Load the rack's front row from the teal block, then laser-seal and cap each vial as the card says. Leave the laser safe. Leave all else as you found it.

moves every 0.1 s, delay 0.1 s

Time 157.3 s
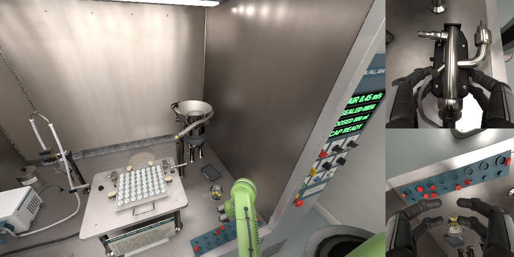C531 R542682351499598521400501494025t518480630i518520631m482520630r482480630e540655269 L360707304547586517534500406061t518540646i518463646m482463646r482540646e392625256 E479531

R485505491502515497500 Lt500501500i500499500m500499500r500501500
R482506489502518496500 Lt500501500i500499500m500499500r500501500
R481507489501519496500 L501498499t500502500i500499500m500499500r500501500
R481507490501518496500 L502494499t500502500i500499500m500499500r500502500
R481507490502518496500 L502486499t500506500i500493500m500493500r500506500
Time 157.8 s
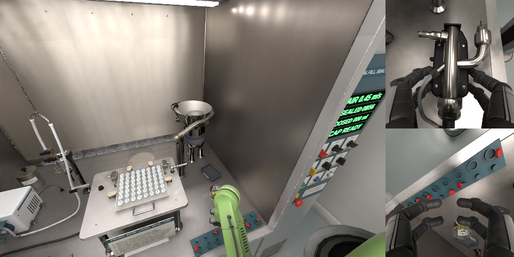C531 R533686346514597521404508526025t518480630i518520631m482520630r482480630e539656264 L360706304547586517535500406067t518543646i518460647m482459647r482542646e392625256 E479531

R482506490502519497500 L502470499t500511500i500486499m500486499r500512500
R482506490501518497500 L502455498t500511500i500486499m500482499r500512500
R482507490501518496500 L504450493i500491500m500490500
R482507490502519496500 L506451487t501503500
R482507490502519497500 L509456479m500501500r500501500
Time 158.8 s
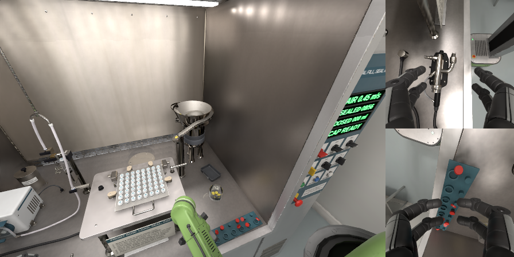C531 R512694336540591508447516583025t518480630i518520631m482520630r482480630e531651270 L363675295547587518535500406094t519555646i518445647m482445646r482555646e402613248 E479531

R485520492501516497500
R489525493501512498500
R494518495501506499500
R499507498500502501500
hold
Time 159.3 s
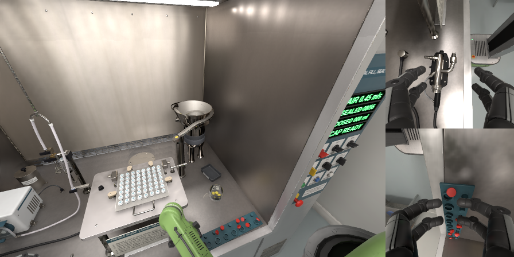C531 R507703333544590501463517591025t518480630i518520631m482520630r482480630e528650272 L363675295547586517535500406094t519555646i518445647m482445646r482555646e402613248 E479531

hold
hold
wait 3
L502498500
hold
L502499499
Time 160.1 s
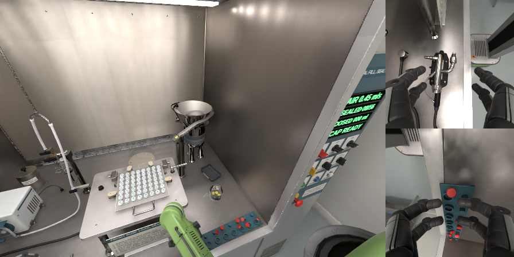C531 R507703333543590501463517591025t518480630i518520631m482520630r482480630e528650272 L363675295547586517535500406094t519555646i518445647m482445646r482555646e402613248 E479531

hold
hold
R500505499
R500513499
R500515499
R500509500
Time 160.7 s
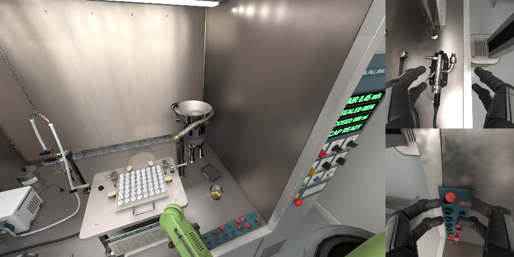C531 R506707333544590500463518591025t518480630i518520631m482520630r482480630e528651273 L363675295547586517535500406094t519555646i518445647m482445646r482555646e402613248 E479531

R500503500501500500500
R501501499
R502500499500500500500
hold
Rt500502500i500499500
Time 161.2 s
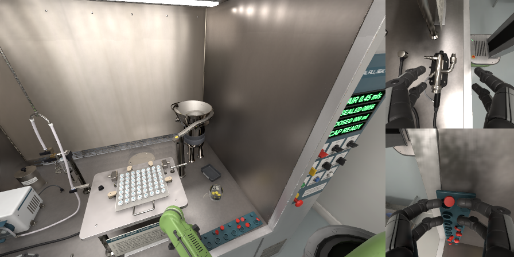C531 R506708333544590501463517591025t518480630i518520631m482520630r482480630e528652273 L363675295547586517535500406094t519555646i518445647m482445646r482555646e402613248 E479531

Rt500506500i500495500m500495500r500505500
hold
Ri500495500r500505500
Rt500499500i500498500m500495500r500505500
R501500499t500498500i500500499m500495500r500504500
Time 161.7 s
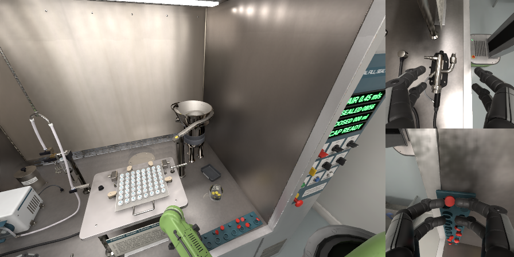C531 R506708333544590501463517591016t518484631i518516631m482515630r482486631e528652273 L363675295547586517535500406094t519555646i518445647m482445646r482555646e402613248 E479531

Rt500500499i500497498m500499499r500501499
Rt500502499i500494498m500497498r500503498
Rt500504499i500493498m500497498r500504498
R501497499
R501494499t500504498
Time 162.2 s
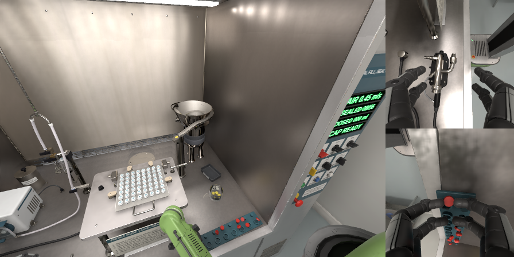C531 R506708333544590501463517591014t518484631i518514631m482510629r482491629e528652273 L363675295547586517535500406094t519555646i518445647m482445646r482555646e402613248 E479531

R501491500i500494497
R501490500
R501493500
R501497499
hold
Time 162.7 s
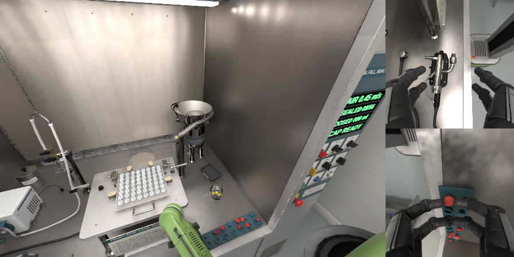C531 R506704333544590501463517591014t518484630i518514631m482510628r482492628e528650273 L363675295547586517535500406094t519555646i518445647m482445646r482555646e402613248 E479531

hold
R502498497
R507489481
R508479467501499501500
R495468478504497502500
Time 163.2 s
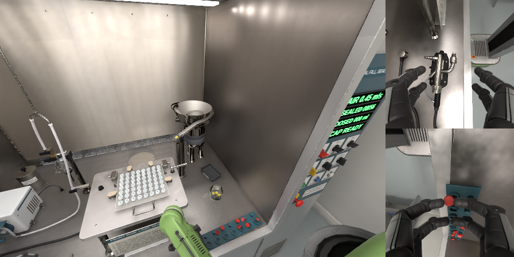C531 R508700325543590502462516591014t518484630i518514631m482510628r482492628e532649266 L363675295547586517535500406094t519555646i518445647m482445646r482555646e402613247 E479531

R479461498506495504500
R470459510506495504500
R468459513506495504500
R468459513506494505500
R469459511507494505500
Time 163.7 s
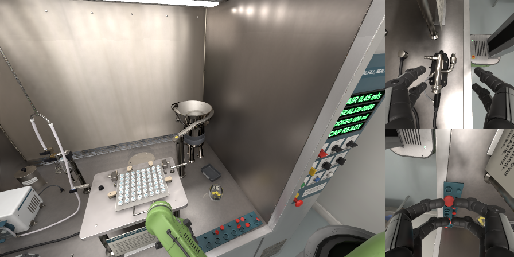C531 R492678329535592517453502588014t518484630i518514631m482510628r482492628e527639269 L363675295547586517535500406094t519555646i518445647m482445646r482555646e402613248 E479531

R470458511507494505500
R470459511507494505500
R467460512506494505500
R466463513505494504500
R463466514504493504500
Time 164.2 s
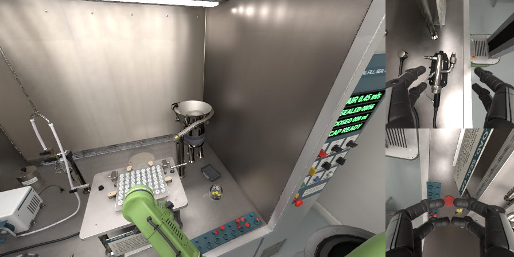C531 R474656337525592531443488582014t518484630i518514631m482510628r482492628e516629276 L363675295547586517535500406094t519555646i518445647m482445646r482555646e402613248 E479531

R461469515502493504500
R458473516499493503500
R456478517497493503500
R454483517495492503500
R453488518493492502500
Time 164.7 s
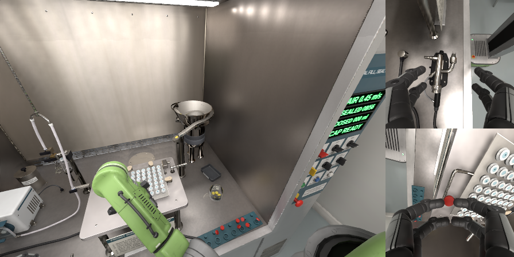C531 R449643346517594531434488574014t518484630i518514631m482510628r482492628e497616287 L364675295547586517535500406094t519555646i518445647m482445646r482555646e402613248 E479531

R453493518491492501500
R454498518491493501500
R461507515492494501500
R471515511493495501500
R485513506496496501500
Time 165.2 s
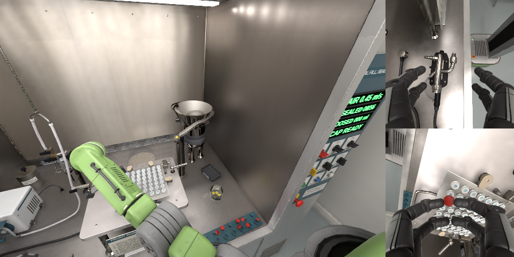C531 R427645355516597516426501567014t518484630i518514631m482510628r482492628e479600301 L364675295547586517535500406094t519555646i518445647m482445646r482555646e403613247 E479531

R497506501
R502502499
R503501499501500502500
Re502480498
R501500499
